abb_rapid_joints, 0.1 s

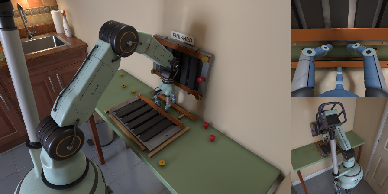R joints -6 32 89 0 54 -54, 514 55 30, -6 0 -100, 50 86 -3, 73, tips 0 -30 147, 27 15 147, -63 37 150. Torso joints 252. Base. Camera -67 -503 677, 50 63 -59, 78 -63 -2
MoveAbsJ [-5.7,32.1,88.9,-0.3,53.7,-54.0], vmax, fine, tool0;
g_MoveTo 73.2;
Set_thumb [0.0,-30.1,147.1];
Set_index [26.5,15.0,146.8];
Set_middle [-63.4,36.5,150.0];
Set_torso [252.3];
Set_base [0.0,0.0,0.0];

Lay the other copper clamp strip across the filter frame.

g_MoveTo 71.2;
Set_index [26.5,14.8,146.9];
Set_middle [-61.0,35.3,150.9];
Set_base [0.1,0.0,0.0];
